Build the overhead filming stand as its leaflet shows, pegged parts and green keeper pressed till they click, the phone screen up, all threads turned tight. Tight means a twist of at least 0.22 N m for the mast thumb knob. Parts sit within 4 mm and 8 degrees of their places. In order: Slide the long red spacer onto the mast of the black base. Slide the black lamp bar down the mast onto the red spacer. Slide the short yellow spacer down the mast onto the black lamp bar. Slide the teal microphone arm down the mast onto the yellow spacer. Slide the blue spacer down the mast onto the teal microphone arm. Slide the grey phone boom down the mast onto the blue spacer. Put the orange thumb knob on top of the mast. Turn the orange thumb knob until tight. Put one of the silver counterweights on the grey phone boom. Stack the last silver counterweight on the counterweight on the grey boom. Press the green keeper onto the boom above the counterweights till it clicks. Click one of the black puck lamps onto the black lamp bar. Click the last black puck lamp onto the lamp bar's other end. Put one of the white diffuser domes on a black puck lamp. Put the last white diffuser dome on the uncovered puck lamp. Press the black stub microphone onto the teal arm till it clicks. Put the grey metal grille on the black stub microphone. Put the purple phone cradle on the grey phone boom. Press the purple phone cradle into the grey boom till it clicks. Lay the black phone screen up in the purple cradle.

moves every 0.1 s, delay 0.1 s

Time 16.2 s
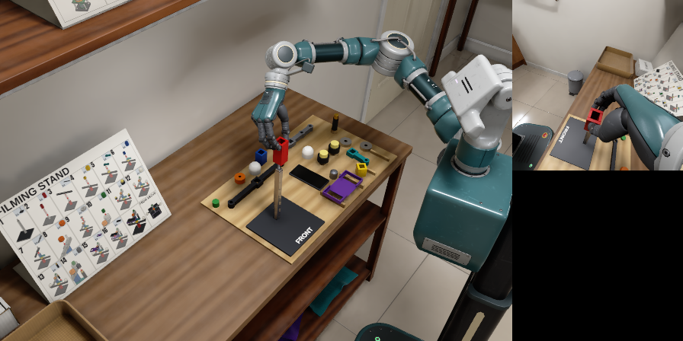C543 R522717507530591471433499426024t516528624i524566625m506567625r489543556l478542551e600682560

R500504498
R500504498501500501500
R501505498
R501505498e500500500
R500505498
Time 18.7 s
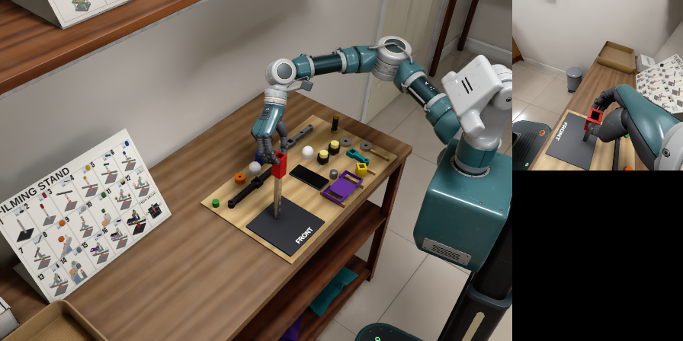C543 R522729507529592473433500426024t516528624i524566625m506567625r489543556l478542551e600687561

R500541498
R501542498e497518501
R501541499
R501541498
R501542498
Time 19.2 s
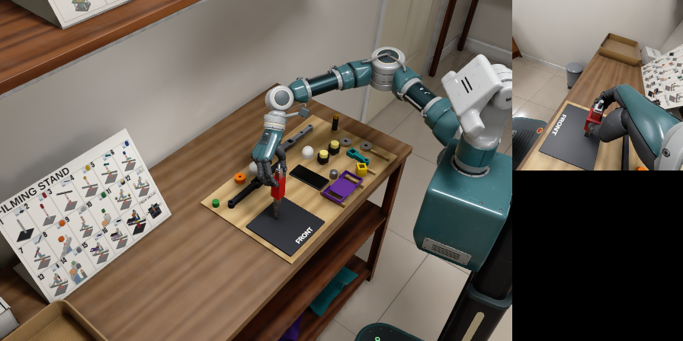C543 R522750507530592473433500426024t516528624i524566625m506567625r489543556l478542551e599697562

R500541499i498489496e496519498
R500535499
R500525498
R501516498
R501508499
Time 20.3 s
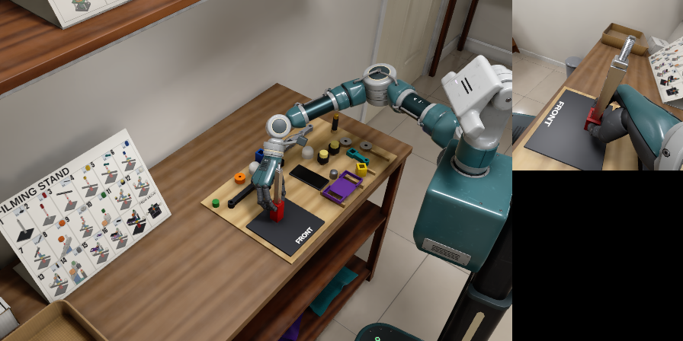C543 R522775507529592473433500426028t516526624i524569625m506569626r489543556l478542551e597709561

Rt500493500i500506500m500506500r500500503l501498502
Rr500499504l500499503
Rm500503500r500498507l501498505
Rl500499503
Rr500500504
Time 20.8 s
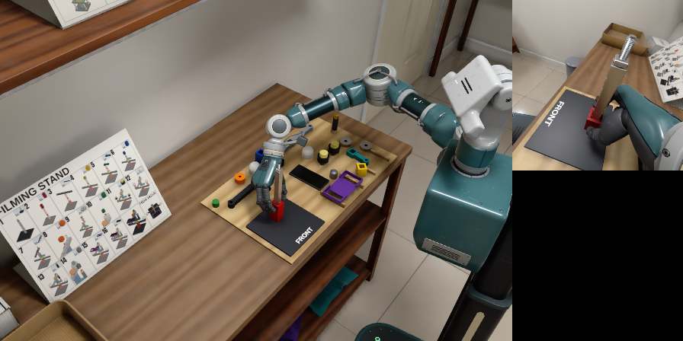C543 R522775507529592473433500426041t515519624i524575625m506575626r490541561l478540555e597709561

Rr500500502l500500502
Rr500500502
hold
Rr500500502l501500502
R497494502501501500500
R492483507501502501500
R489473513503508503500l500499501
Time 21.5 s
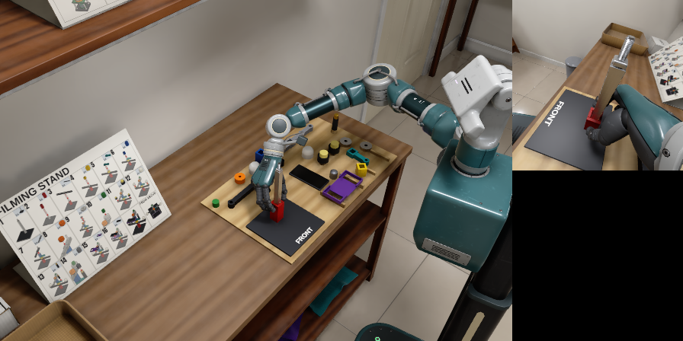C543 R522774507529592473432500426041t515519624i524575625m506575626r490541566l478540559e597708561

R490468519507517506500e519471510
R493468521510524508500e525460511
R495473520512527509500
R496479518511528507500
R495484517510529505500
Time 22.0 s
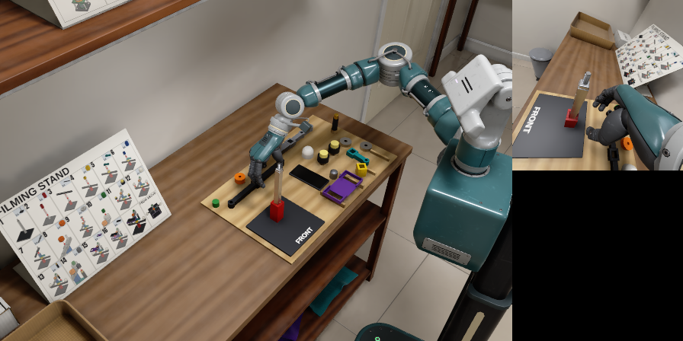C543 R516760517513597478414500448041t515519624i524575625m506575626r490541566l478539560e606692565

R495491519507530503500
R495497520503531501500e501475492
R495504521499531500500e502503502
R494513522494531501500e504523510
R494520523491531503500e504529511
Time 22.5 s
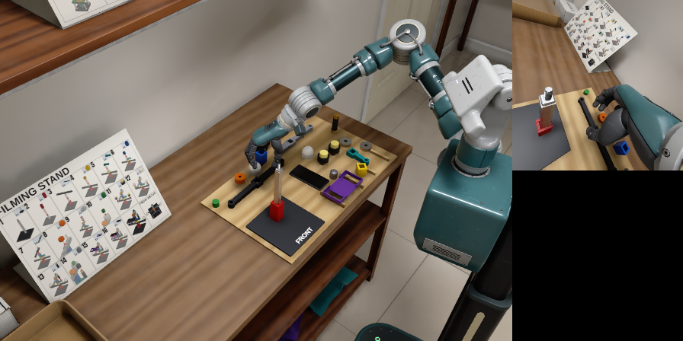C543 R513755529497599487400498506041t515519624i524575625m506575626r490541566l478539560e610676562

R495524522488530505500e504531510
R496530520487528507500e506534510
R497539518489525507500
R498541513492520506500
R499533507495511504500
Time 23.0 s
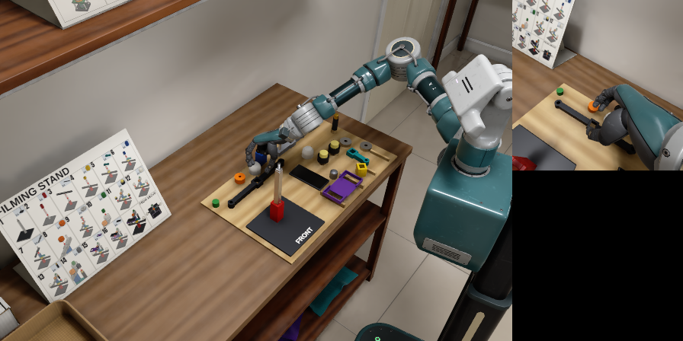C543 R509771541478594473418497556041t515519624i524575625m506575626r490541566l478539560e612694568

R499522502498504502500
R500512499
R500505498
R500501498
hold
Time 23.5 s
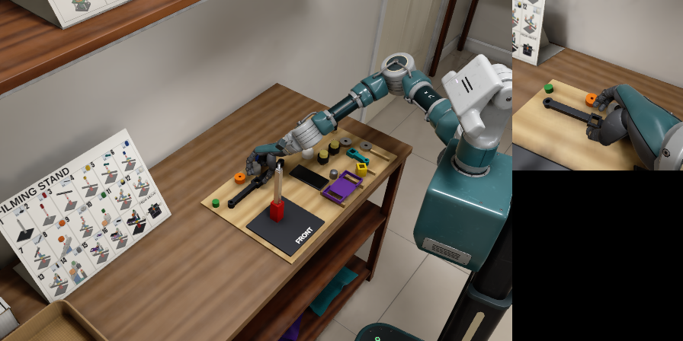C543 R509782543472591471424497565041t515519624i524575625m506575626r490541566l478539560e612704568

hold
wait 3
R500506500501501500500
R500512502t500503500i499497500m500497500
R500515501t500508500i499491500m500491500e498508499
R500514499t500512500i500488500m500487500e498506499
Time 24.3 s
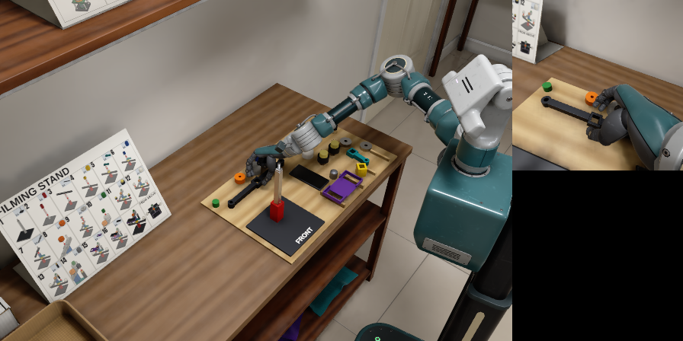C543 R508785543471592472424496565040t515519624i524574625m506574626r490541566l478539560e611706568

R500508499t499508500i500492500m500495500
Rt500502499i500500499m500500498r500500499l501500499
Rt500508497i499499498m500499497r500500497l501501498
Rt501514496i499495498m500494497l501501497
Rr500500497
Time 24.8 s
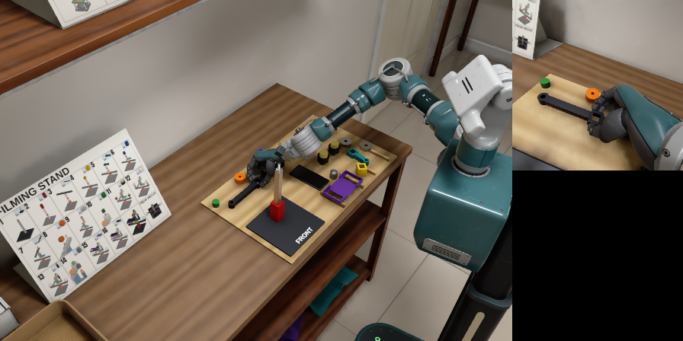C543 R508788544471592472424496565027t515526624i524567625m506568625r490541566l479539559e610708568

Rt501513496i499492498m499492498r500500497l501500498
R501497498t501514497i499491498m499492498r500500497l501500498
R501486498r500500497l500500498
R500470499r500500497l500500498
R501452497e507469502
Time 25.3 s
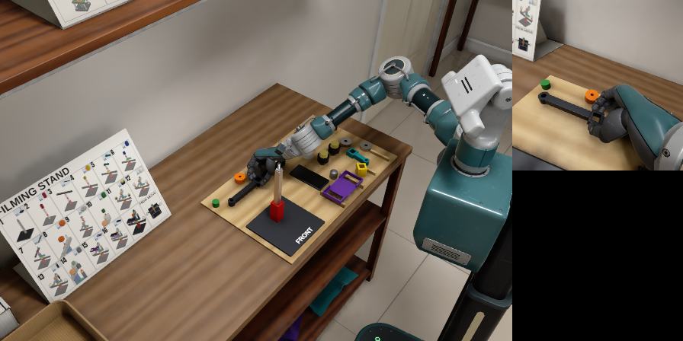C543 R508785544471592472424497565024t515527624i524566625m506566625r490540561l479540555e611707568

R502440493t501515496r500501497l500501498e508463501
R504435487e511462500
R507436481e512465499
R510440473r500501498l500501498e509469497
R513445465e506472495
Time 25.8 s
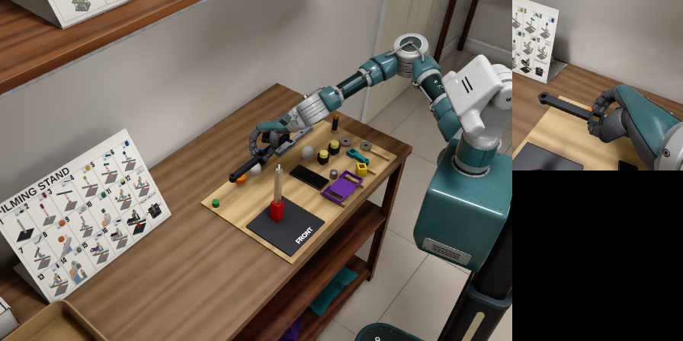C543 R511752538471591472425496566024t515527624i524566625m506566625r490541558l478541552e616689568

R516452456e501474493
R518458450e498475492
R518463449e494475489
R517469453e492477488
R513483465e492485491
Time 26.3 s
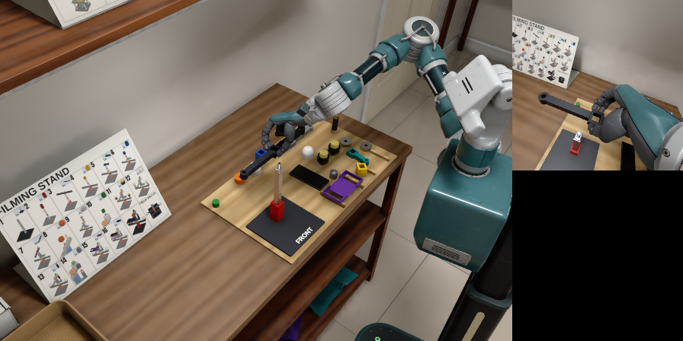C543 R520729514471592472425496566024t515527624i524566625m506566625r490542556l478541551e616674564

R508498478
R503506489
R501506496
hold
hold
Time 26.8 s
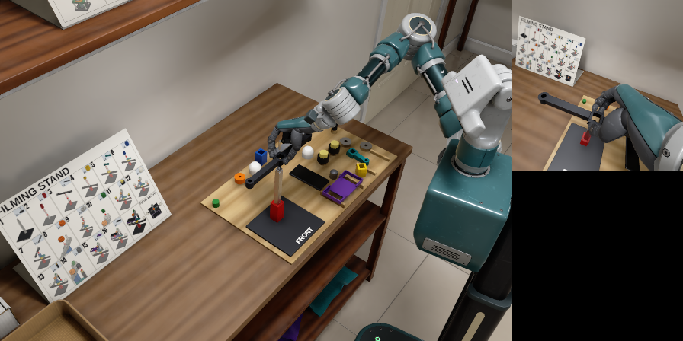C543 R523728506471592472424497565024t515527624i524566625m506566625r490542556l478541551e613670561

R500499498
hold
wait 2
R500500499
R499502499499500499500
R499504499499499498500
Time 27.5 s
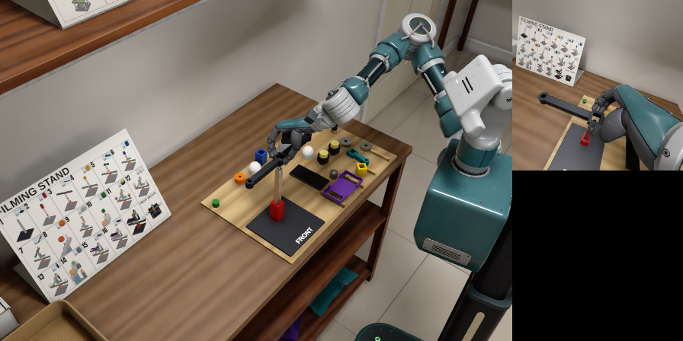C543 R523729506471591471424497565024t515527624i524566625m506566625r490542556l478541551e613671561

R500505499
R501505499500500500500
R501504499
R500504498
R500505498
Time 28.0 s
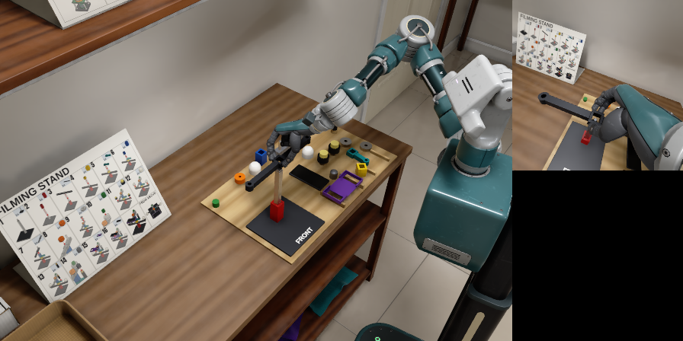C543 R522731506473592470424498565024t515527624i524566625m506566625r490542556l478541551e612672562

R500505498
R501505499t501516495i499493498m500494498r500501500
R501505499
R501504499
R500504498
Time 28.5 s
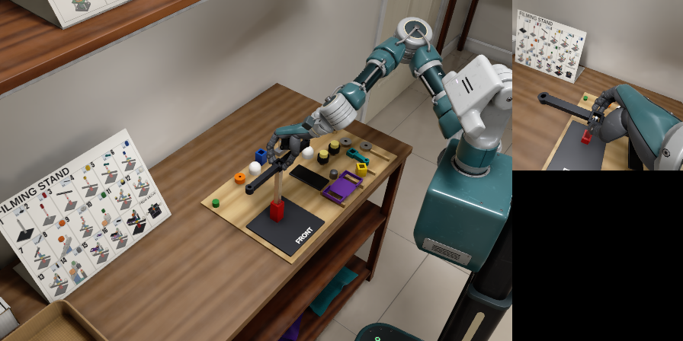C543 R522734506473592470424498565024t515527624i523567625m506567625r490543556l478541551e611674562

R500505498
R500505499
R501504499e500500500
R501504499
R500504498
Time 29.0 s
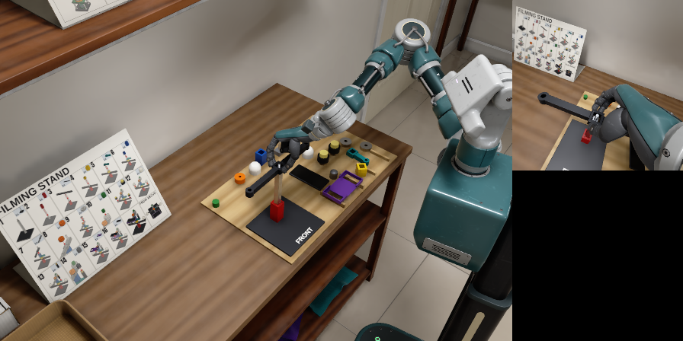C543 R522737506473592470424498565024t515527624i523567625m506567625r490543556l478541551e611675562

R500504498
hold
hold
hold
R501512499
R500526499
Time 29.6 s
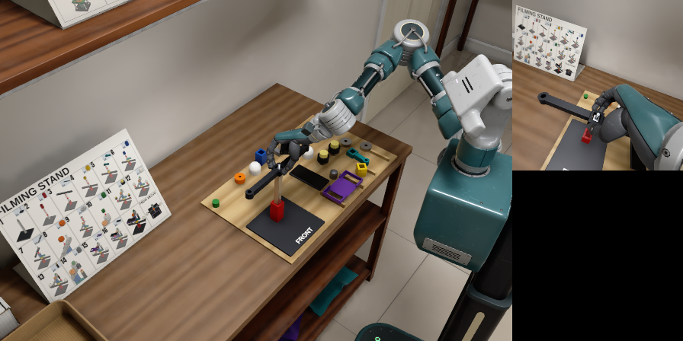C543 R522738506473592470424498565024t515527624i523567625m506567625r490543556l478541551e610675562

R500536499e490518501
R500539498
R501541498
R501540499
R500532499e492520500
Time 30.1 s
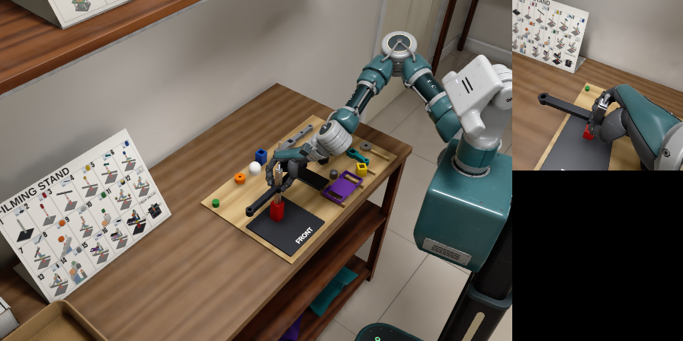C543 R522755506473592470424498565024t515527624i523567625m506567625r490543556l478541551e605686563

R500522499
R500512499
R500506499
hold
hold
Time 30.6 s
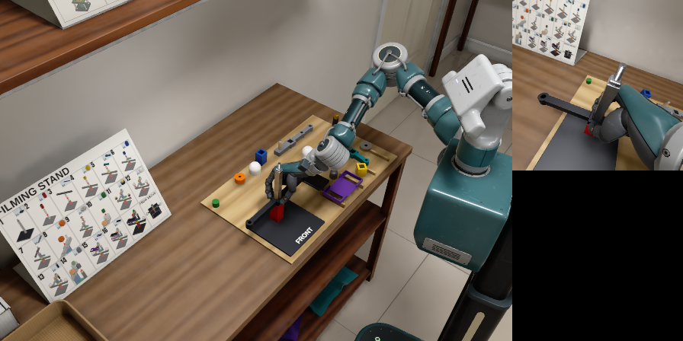C543 R522769506473592470424498565024t515527624i523567625m506567625r490543556l478541551e602694563

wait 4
R500499499
hold
hold
R500500499500501500500t503516495
hold
hold
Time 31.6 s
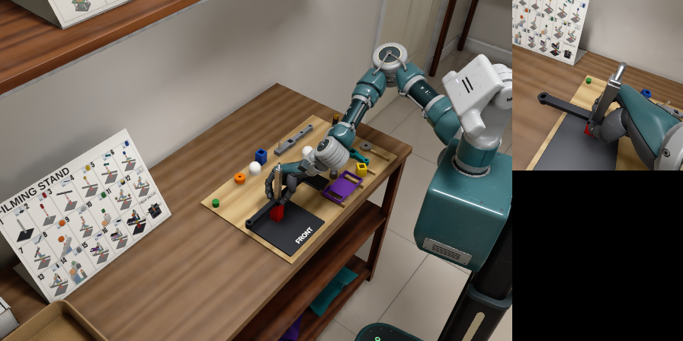C543 R522769506473592471424498565024t515527624i523567625m506567625r490543556l478541551e602694563

Rt501512497i499494499m500495499
Rt500504500i500498500m500498500
Rt500499500i500501500m500501500
Rt500499500i500501500
Rt500499500i500502500m500502500
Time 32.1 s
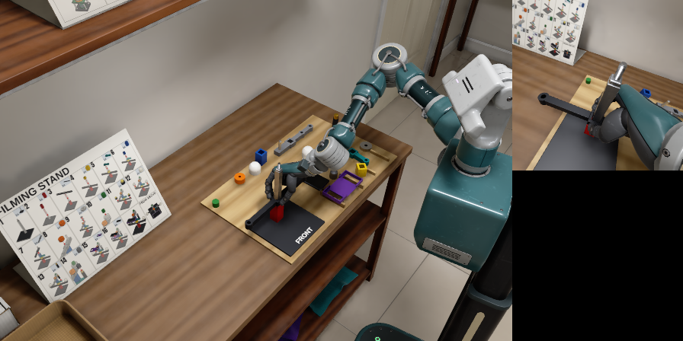C543 R522769506473592471425498566026t515526624i523567625m506567625r490543556l478541551e602694563

Rt500498500i500503500m500503500
Rt500495500i500506500m500506500r500499501l500499501
Rt500495500m500506500r500498504l501498503
Ri500504500r500499504l500499504
Rr500499507l500499503
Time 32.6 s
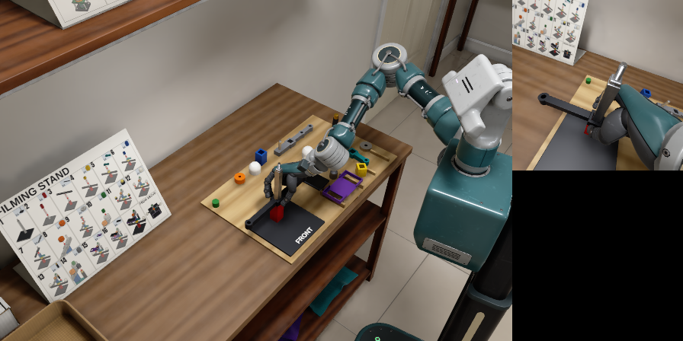C543 R522769506473592471425499566035t515522624i523572625m506572625r490542557l478541551e602694563

Rt500499500l501499505
Rr500499505l501499504
Rl501500504
Rl500500502
hold
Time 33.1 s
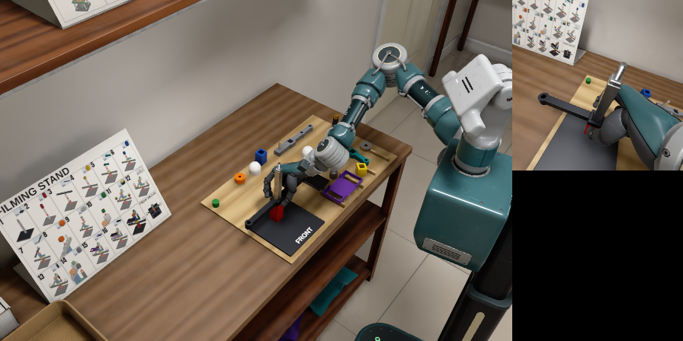C543 R522769506473592471425499566040t515519624i523574625m506575625r490540565l479539559e602694563

R502498500
R508487506
R516475515501499500500
R527468525500496500500e550479515
R537469533500493500500t500498500i500502500m500502500e570482517
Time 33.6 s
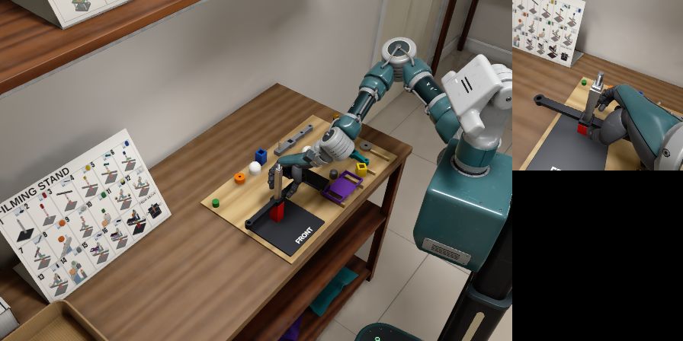C543 R525763510473592471424498565040t515519624i523574625m506575625r490540566l479539559e608691566

R545479537500490500500e584495515
R549493536500486499500t500498500e590516510
R549507533500484499500e588533502
R548517532500483499500e581534493
R545522529501483499500e568529486
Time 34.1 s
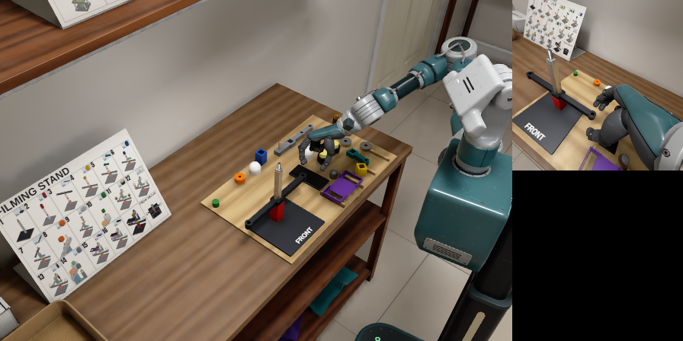C543 R552757530481592465411499545044t515517624i523576625m506577625r490540566l479539559e652693572

R542522527501484500500
R541522526501484500500
R542522526501483499500
R544523526501483499500
R545523527501483499500e527508484
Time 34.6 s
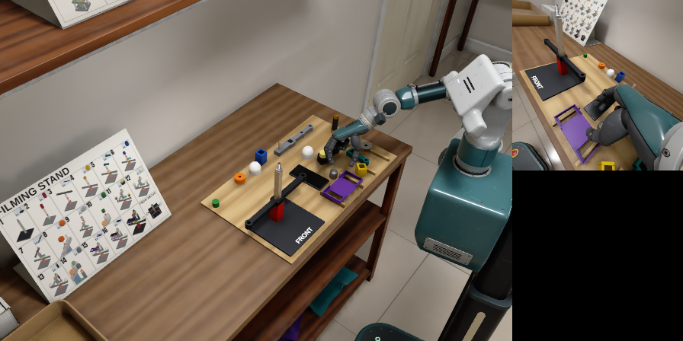C543 R574768545492592462402499520044t515517624i523576625m506577625r490540566l479539559e682706563

R542521525501483499500
R531516518500487500500
R519510511500492500500
R510505505501495499500
R504502502
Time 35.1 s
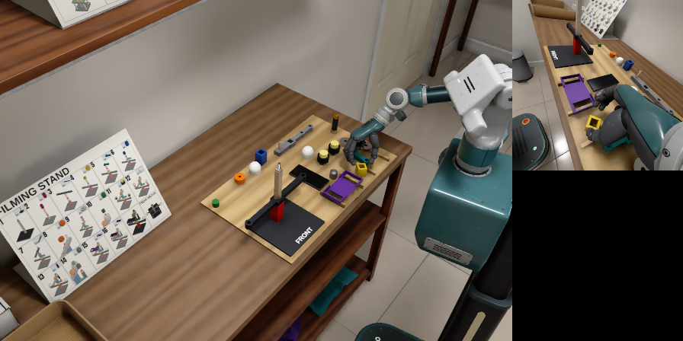C543 R593778557502592461400500495044t515517624i523576625m506577625r490540566l479539559e691709557

hold
R501500499
hold
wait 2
R500506499
R499513499t500503500i500498500m500497500
